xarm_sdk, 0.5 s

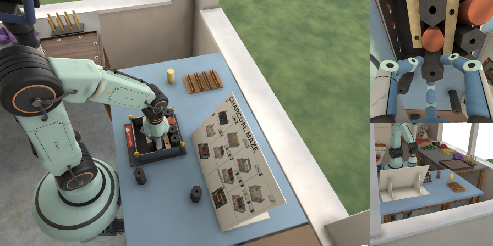R 245 100 113, -3 0 -100, 87 -50 -3, 36, tips 0 -24 145, 24 12 145, -25 13 146. Base. Camera 231 -367 932, 14 53 -84, 97 -24 1
arm.set_servo_cartesian([245.1, 99.6, 112.5, -178.4, 0.7, 60.2])
arm.set_gripper_position(218)
arm.move_thumb(0.0, -24.2, 144.9)
arm.move_index(23.7, 12.4, 145.3)
arm.move_middle(-24.6, 12.6, 145.8)
base.move(0.0, 0.0, 0.0)

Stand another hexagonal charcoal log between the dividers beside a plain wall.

arm.set_servo_cartesian([244.7, 99.1, 82.5, -178.5, 0.5, 60.2])
arm.set_gripper_position(129)
arm.move_thumb(0.0, -20.3, 143.6)
arm.move_index(12.0, 9.1, 140.7)
arm.move_middle(-13.0, 9.5, 141.8)
